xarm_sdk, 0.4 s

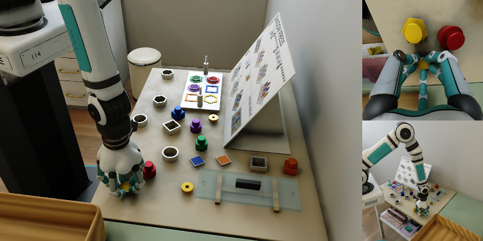R 448 -111 795, 0 0 -100, 78 -62 0, 28, tips 0 -22 146, 20 -7 145, 13 17 145, -12 19 144, -20 -8 144. Base. Camera 834 -488 1418, -39 68 -62, 87 49 -1
arm.set_servo_cartesian([448.3, -110.8, 795.4, 179.8, 0.1, 51.7])
arm.set_gripper_position(150)
arm.move_thumb(0.0, -22.0, 145.5)
arm.move_index(20.0, -6.7, 144.7)
arm.move_middle(13.2, 17.4, 145.3)
arm.move_ring(-11.5, 18.6, 144.5)
arm.move_little(-19.9, -8.4, 144.3)
base.move(0.0, 0.0, 0.0)

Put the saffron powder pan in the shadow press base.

arm.set_servo_cartesian([448.7, -109.6, 808.7, 179.8, 0.1, 51.7])
arm.set_gripper_position(45)
arm.move_thumb(0.0, -13.0, 141.5)
arm.move_index(8.1, -2.2, 138.0)
arm.move_middle(5.2, 6.5, 138.4)
arm.move_ring(-5.7, 6.9, 138.6)
arm.move_little(-8.3, -2.8, 138.0)
base.move(-0.2, 0.2, 0.0)
